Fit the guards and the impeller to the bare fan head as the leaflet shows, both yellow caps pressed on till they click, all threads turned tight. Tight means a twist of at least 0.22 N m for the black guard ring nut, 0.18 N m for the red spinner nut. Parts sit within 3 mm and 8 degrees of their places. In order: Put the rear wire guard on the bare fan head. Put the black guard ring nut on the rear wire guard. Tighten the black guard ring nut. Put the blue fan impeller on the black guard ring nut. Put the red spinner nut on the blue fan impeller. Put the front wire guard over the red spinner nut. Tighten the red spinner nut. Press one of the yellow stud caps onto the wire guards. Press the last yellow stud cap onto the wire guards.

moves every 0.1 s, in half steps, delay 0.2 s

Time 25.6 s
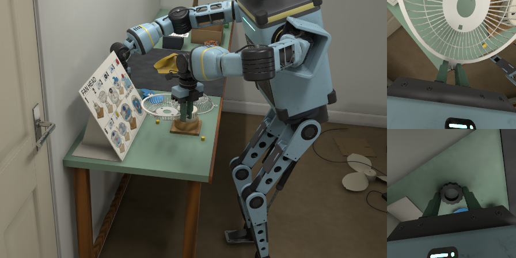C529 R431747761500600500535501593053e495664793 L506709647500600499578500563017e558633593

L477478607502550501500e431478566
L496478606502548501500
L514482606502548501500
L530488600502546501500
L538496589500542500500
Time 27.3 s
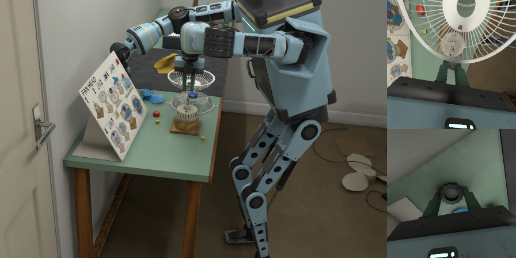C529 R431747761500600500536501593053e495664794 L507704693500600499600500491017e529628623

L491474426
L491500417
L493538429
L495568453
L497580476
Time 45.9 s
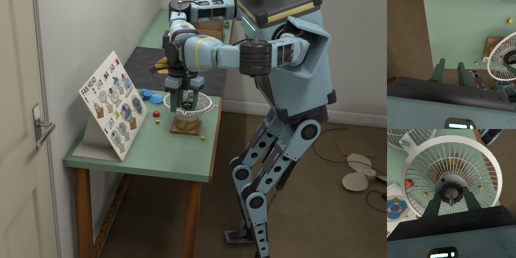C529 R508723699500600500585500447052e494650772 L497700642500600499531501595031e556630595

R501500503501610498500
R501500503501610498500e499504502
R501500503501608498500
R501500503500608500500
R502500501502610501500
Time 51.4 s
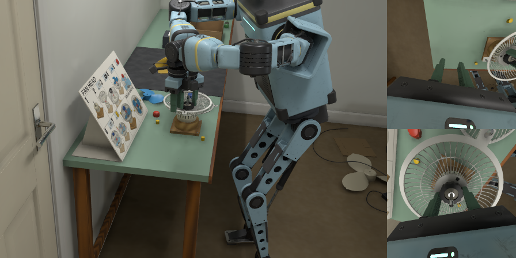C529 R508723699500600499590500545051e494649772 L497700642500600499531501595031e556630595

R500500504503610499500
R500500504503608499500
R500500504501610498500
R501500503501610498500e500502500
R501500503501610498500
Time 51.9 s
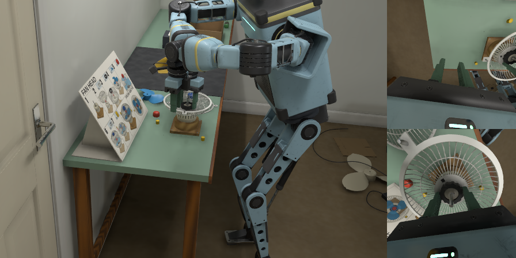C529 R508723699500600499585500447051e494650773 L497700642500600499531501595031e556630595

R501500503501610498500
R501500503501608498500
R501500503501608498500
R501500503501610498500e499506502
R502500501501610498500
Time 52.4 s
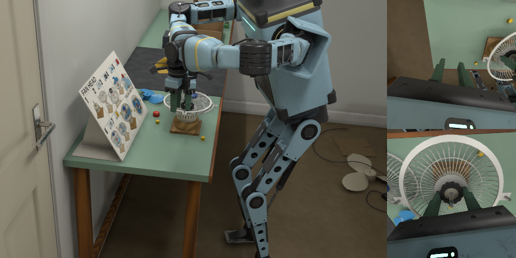C529 R508723699500600500499500400051e495652773 L497700642500600499531501595031e556630595

R502500501501602498515
R502500501501568498500
R502500501501530498500
R500500500500510500500
hold
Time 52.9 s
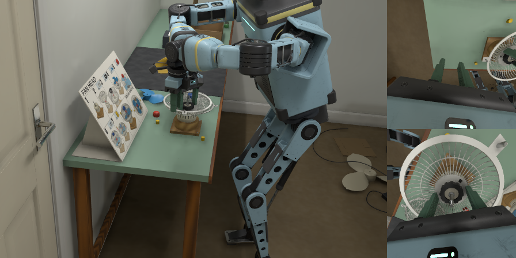C529 R508723699500600500426500432066e495654773 L497700642500600499531501595031e556630595

hold
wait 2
R500500500500454500500
R500500500498408499500
R503500499499390497500
R500500500500388500500e500486496
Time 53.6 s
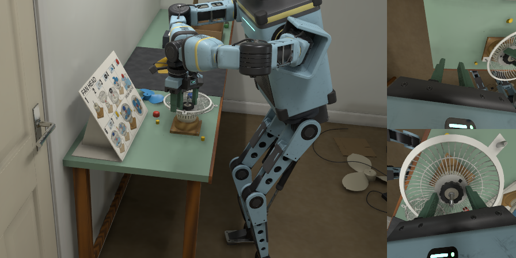C529 R508723699500600500434500425066e495654773 L497700642500600499531501595031e556630595

R500500500500388500500
R500500500500388500500
R500502500500390500500
R500500500498390499500
R500498500498390499500
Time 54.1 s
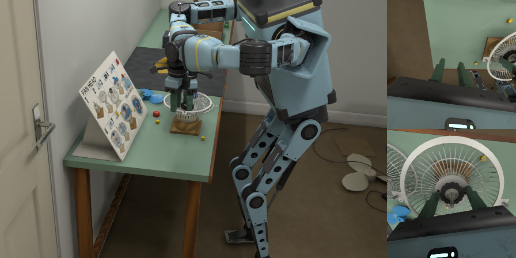C529 R508724699501600500531500405066e495652773 L497700642500600499531501595031e556630595

R500498500500388500500
R500500500500390500500
R500500500498390499500e499488497
R500500500498390499500
R500500500500388500500
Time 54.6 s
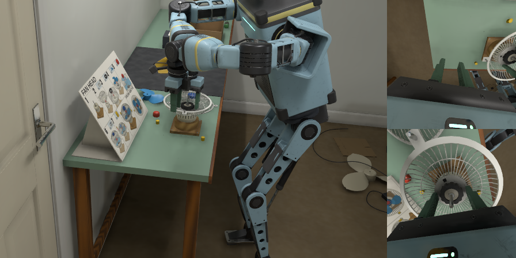C529 R508724699500600500598500479066e494650772 L497700642500600499531501595031e556630595

R500500500500388500500
R498500499500390500500
R500500500500390500500
R500500500500390500500
R500500500501390498500
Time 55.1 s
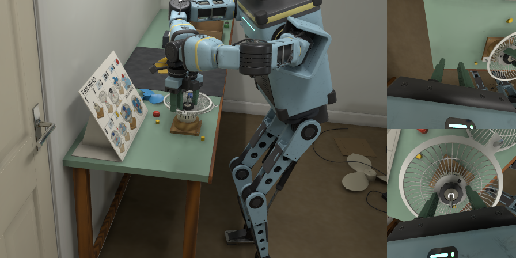C529 R508724699500600500568500573066e494648772 L497700642500600499531501595031e556630595

R500500500501388498500
R500500500498388499500
R500500500498390499500e500490500
R499500502500390500500
R500500500500390500500
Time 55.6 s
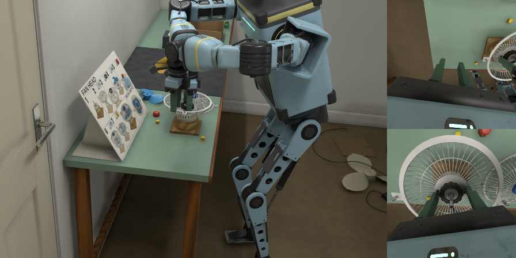C529 R508724699500600500471500596066e494648772 L497700642500600499531501595031e556630595

R500500500500388500500
R500500500500398500460
R500500500500440500460
R500500500500492500460
R500500500500546500490
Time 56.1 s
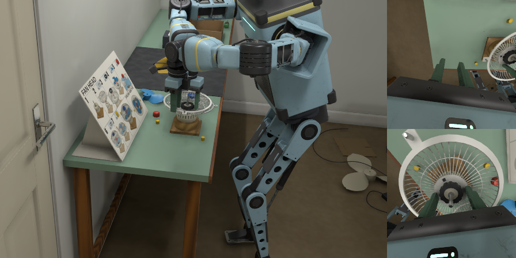C529 R508724700500600500404500527059e494646771 L497700642500600499531501595031e556630595

R500500500500588500490
R500500500500606500490e501498498
R498500499500608500500
R498500499502608501500
R497500501502608501500
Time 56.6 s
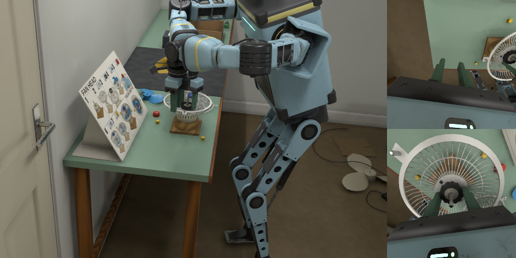C529 R508724699501600500426501567051e494646771 L497700642500600499531501595031e556630595

R497500501502608501500
R497500501502608501500
R497500501502608501500e500500500
R497500501502610501500
R498500504503608499500
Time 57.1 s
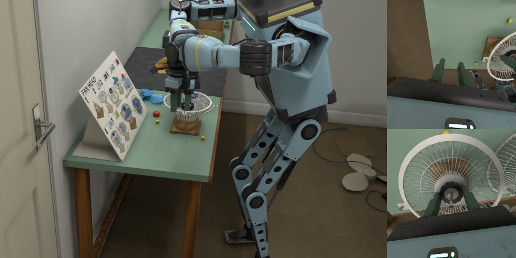C529 R508724699500600499516501599051e495648772 L497700642500600499531501595031e556630595

R498500504503608499500
R498500504503608499500e500500500
R498500504503604499500
R500500504503586499500
R500500504503566499500
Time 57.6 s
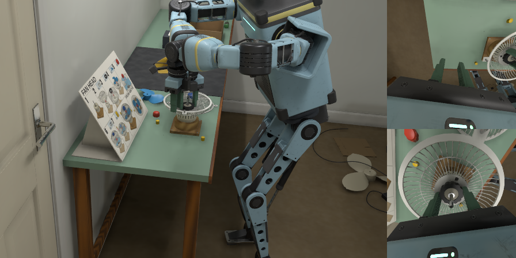C529 R508724699500600499592500538051e494649772 L497700642500600499531501595031e556630595

R500500504501556498500
R500500504501550498500
R500500504501530498500
R500500504501510498500
hold
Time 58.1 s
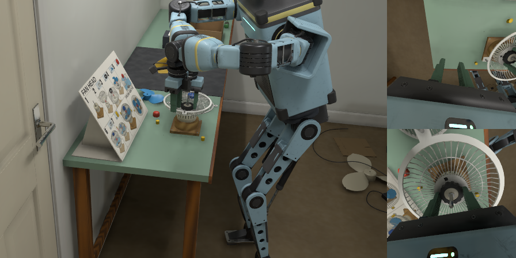C529 R508724699500600499597500476051e495650772 L497700642500600499531501595031e556630595

hold
R500500504501520498500
R500500504501536498500
R500500504501528498500
hold
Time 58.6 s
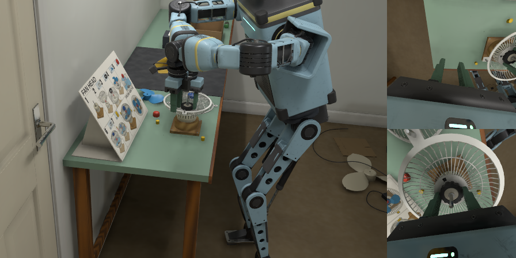C529 R508724699500600499594500466051e495650772 L497700642500600499531501595031e556630595

hold
R500500500500500500500
hold
hold
hold
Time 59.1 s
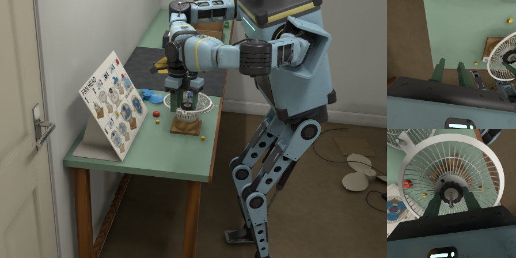C529 R508724699500600499590500456051e495651772 L497700642500600499531501595031e556630595

R499500502500500500515
hold
R500500500
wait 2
R502488501501502498500
R500472504501500498481
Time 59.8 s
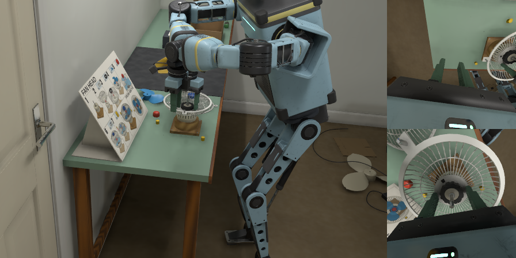C529 R508724699500600499590500456066e495651773 L497700642500600499531501595031e556630595

R494450517500482500500
R488434537500458500500
R477444562500444500500
R469470587501440498500
R466494602501438498500
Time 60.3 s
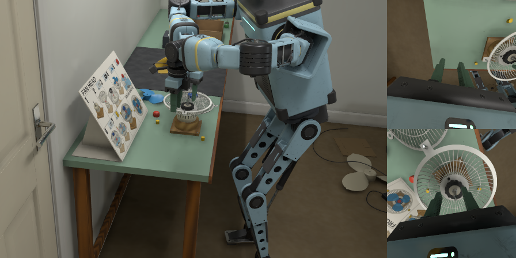C529 R507714703500600500595500469047e493645777 L497700642500600499531501595031e556630595

R464506603500438500500
R460512601500438500500
R456514599501438498500
R449516595503438499500e522496585
R442516592502438501500e525496578
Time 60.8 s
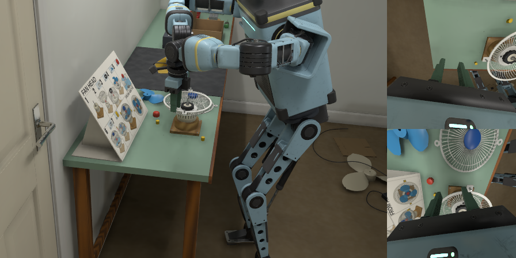C529 R497712729500600499597500526047e494642804 L497700642500600499531501595031e556630595

R433514583500438500500e525500566
R425516576501438498500e521504551
R419522567501438498500e516508535
R418530559500438500500e510512521
R431550548500440500500
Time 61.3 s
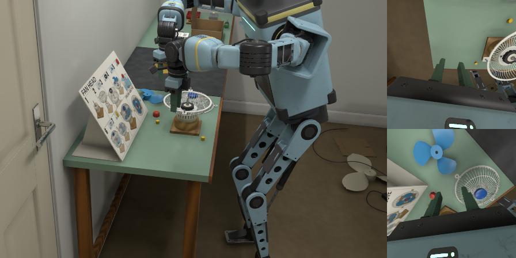C529 R481716752501600500567499574047e500643824 L497700642500600499531501595031e556630595

R450568537500442500500
R472564519499458502500
R490546506499478502500
R498524499500490500500
hold
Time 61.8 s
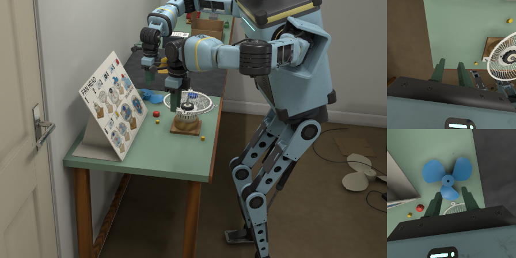C529 R465729764501600500522500598047e502649826 L497700642500600499531501595031e556630595

hold
hold
hold
R497514496501500503500
R495528493
R495538493499500502500
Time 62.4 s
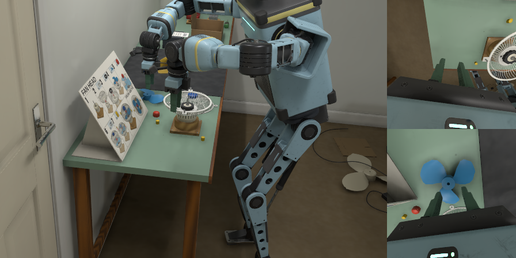C529 R465732764501600500518500598047e501651825 L497700642500600499531501595031e556630595

R496538495
R498534499
R500528500
R500516500
R500506500500498500500
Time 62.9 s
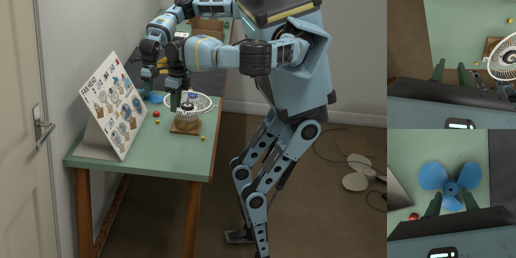C529 R463741762500600500518500598047e501656822 L497700642500600499531501595031e556630595

hold
hold
R500498500500500500460
R500500500500500500460
R500500500500500500462
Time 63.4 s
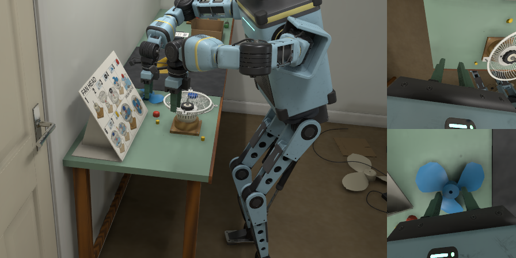C529 R463743762500600500517501599047e501657822 L497700642500600499531501595031e556630595

hold
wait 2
R500484500500504500500
R501464498500512500500
R504436493500532500500e500464509
R511414483500552500500e500454509
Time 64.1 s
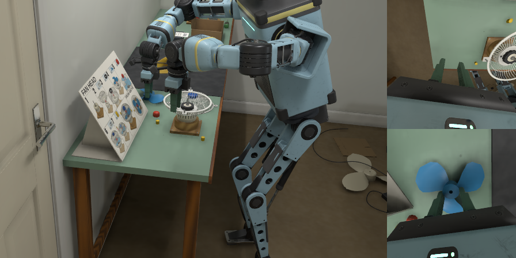C529 R463742762500600500518501598037e501656822 L497700642500600499531501595031e556630595

R522406466500564500500e497454501
R534414450500568500500
R544428435500568500500
R551446423498568499500
R557460415498570499500
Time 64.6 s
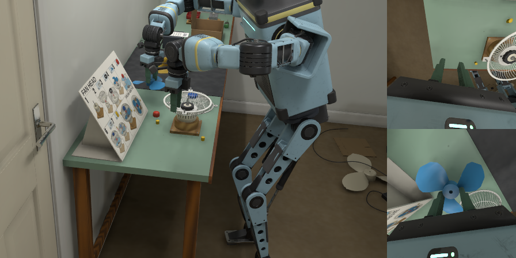C529 R468721755499600499561501579037e500646823 L497700642500600499531501595031e556630595

R559466411500570500500e479480435
R559470411500568500500e481480427
R560472409500568500500e484484425
R561472410498570499500e487486419
R561472410498570499500
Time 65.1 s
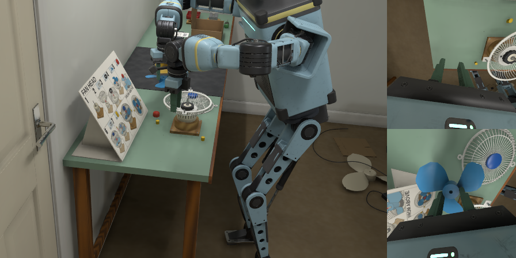C529 R483709733499600500596501527037e495640808 L497700642500600499531501595031e556630595

R559472411498570499500
R559474411500570500500
R559484415500566500500
R552498423498560499500
R533514452498540499500
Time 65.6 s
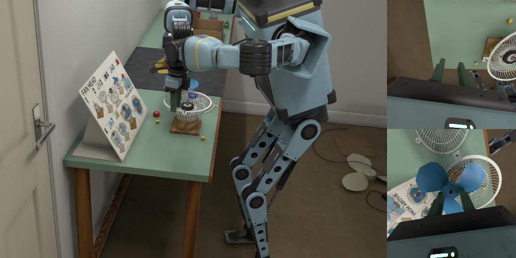C529 R500702709500600500593500463037e493637785 L497700642500600499531501595031e556630595

R512524481500518500500
R501518498
R500508500
hold
R500500500500500500500
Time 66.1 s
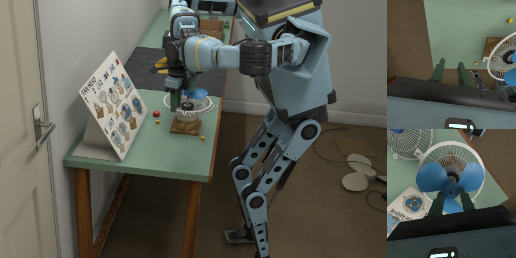C529 R507705698500600500577500437037e494639773 L497700642500600499531501595031e556630595

hold
hold
R499502502
R502504501501500498500
R502508501
R500510500e500498500
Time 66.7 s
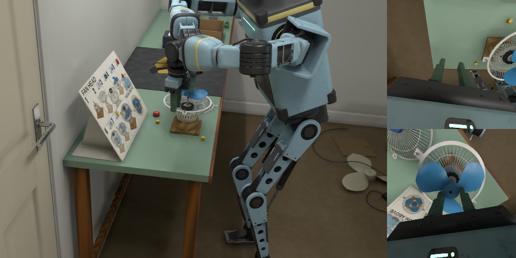C529 R507706698500600500577500437037e494639773 L497700642500600499531501595031e556630595

R500510500
R500510500
R500510500
R500510500
R500510500
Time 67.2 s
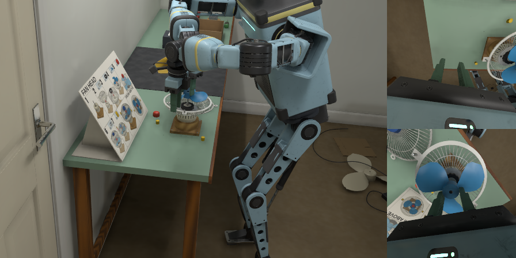C529 R507708698501600500577499437037e494639772 L497700642500600499531501595031e556630595

R500510500
R500510500
R502512501
R500512500
R500510500
